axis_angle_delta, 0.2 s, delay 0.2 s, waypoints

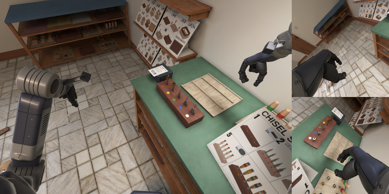R 546 -404 298, -28 -20 -94, 85 39 -34, 29, tips 15 24 124, 24 68 125, 6 69 125, -10 40 66, -21 39 60. L 460 308 243, 0 0 -100, -91 -42 0, 17, tips 15 -25 125, 15 -69 126, 6 -43 74, -10 -41 66, -21 -39 59. Base. Camera 112 3 688, 65 3 -76, 4 -100 0

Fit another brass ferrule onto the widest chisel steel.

right position: -4.4 -9.2 -1.2; rotation: 0.52 -0.33 0.79 13.2; gripper: 2.9; thumb: 0.0 0.0 0.0; index: 0.0 0.1 0.0; middle: 0.0 0.0 0.0; little: 0.0 0.0 0.0
left position: 0.0 -0.1 0.0; gripper: 1.7; thumb: 0.0 0.1 0.0; index: 0.0 0.0 0.0; middle: 0.0 0.0 0.0; ring: 0.0 0.0 -0.1; little: 0.0 0.0 0.0
base: 0.0 0.0 0.0
